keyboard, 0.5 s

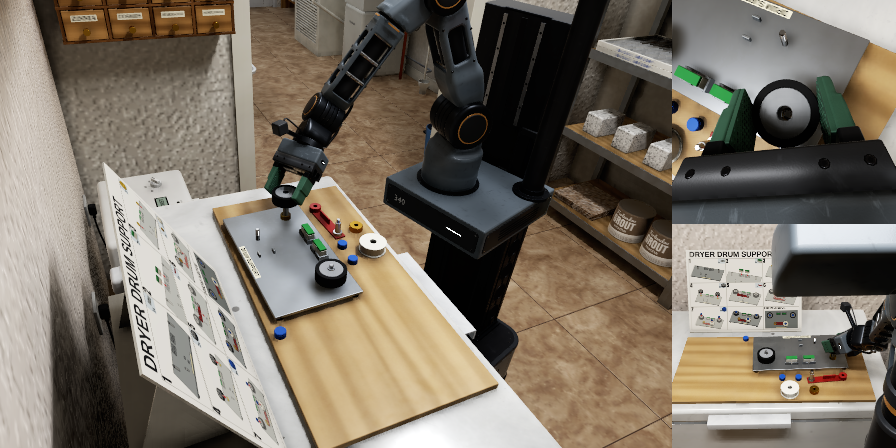R -72 564 899, -38 64 -67, -87 0 50, 56. Camera 657, 3 58 81, 100 -6 0

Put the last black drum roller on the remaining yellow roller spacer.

> f12 x9
